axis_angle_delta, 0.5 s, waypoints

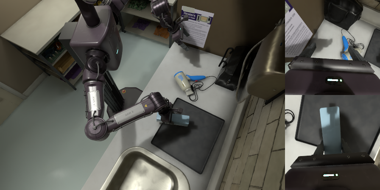R 470 -361 981, 34 -4 -94, -11 -99 0, 50. L 553 88 1151, 64 -4 -77, -6 -100 0, 110. Base. Camera 428 -661 1907, -15 44 -89, 99 8 -12

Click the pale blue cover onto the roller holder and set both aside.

right position: -5.9 9.0 -0.1; rotation: 0.01 0.00 1.00 33.8; gripper: 4.0
left position: 0.0 0.0 0.0
base: 0.0 0.0 0.0
